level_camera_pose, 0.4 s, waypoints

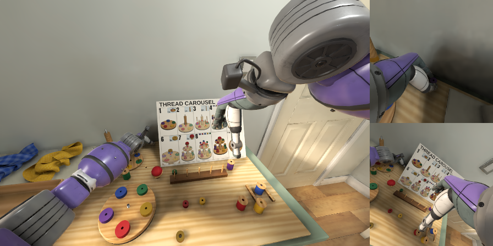R 101 179 257, 0 100 0, -15 0 99, 96, tips 15 -12 123, 21 106 124, 4 106 125, -13 107 122. L -192 436 568, 47 72 50, 73 0 -69, 8, tips 15 -31 125, 15 -64 126, 6 -43 74, -10 -40 66. Base. Head -8 29. Camera 459, 0 48 88, 100 0 0
R525545314500600500485500599096t500500500i500500500m500500500r500500500 L452609392547572550573500431008t500500500i500500500m500500500r500500500 B500500500 E500500

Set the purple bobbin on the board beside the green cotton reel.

L452609392547572550573500431000t501492498i501508498m500500497r500500497
